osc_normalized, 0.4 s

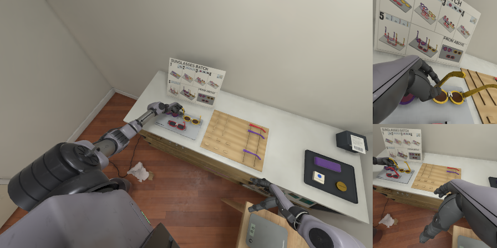R 365 -174 1144, -43 37 -82, 90 28 -34, 96, tips 15 -12 123, 26 105 124, 5 106 125, -16 106 122, -40 102 103. L 519 404 900, 34 -75 -56, -82 -53 22, 1, tips 15 -34 124, 21 -57 125, 5 -45 63, -12 -43 56, -28 -40 51. Base. Head 46 65. Camera 202 43 1727, 29 30 -91, 71 -70 0

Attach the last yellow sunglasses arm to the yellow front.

[0.000, 0.000, 0.000, 0.000, 0.000, 0.000, -1.00, 0.000, 0.000, 0.000, 0.000, 0.000, 0.000, 0.000, 0.000, 0.000, 0.000, 0.000, 0.000, 0.000, 0.000, 0.000, -0.002, -0.002, -0.042, 0.000, 0.000, 0.014, 0.99, 0.008, -0.004, 0.002, 0.000, -0.012, 0.005, 0.000, 0.000, 0.000, 0.000, 0.000, 0.000, 0.000, 0.000, 0.000, 0.000, 0.000, 0.000, 0.000, 0.000]
